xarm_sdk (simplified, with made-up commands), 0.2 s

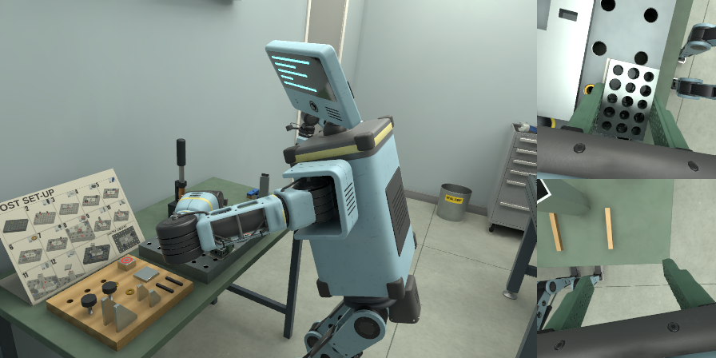R 349 -432 207, 13 2 -99, 14 -99 0, 81. L 389 131 38, -1 -34 -94, -100 4 0, 50. Base. Camera -216 1086 719, 40 -85 -35, -89 -45 6
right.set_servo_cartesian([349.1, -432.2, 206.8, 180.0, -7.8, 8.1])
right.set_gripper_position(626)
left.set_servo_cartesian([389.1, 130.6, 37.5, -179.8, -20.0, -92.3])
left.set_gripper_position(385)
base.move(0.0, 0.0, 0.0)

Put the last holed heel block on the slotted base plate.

right.set_servo_cartesian([349.0, -432.3, 206.7, 180.0, -7.8, 8.1])
left.set_servo_cartesian([390.4, 132.7, 34.8, -180.1, -20.2, -92.2])
left.set_gripper_position(308)
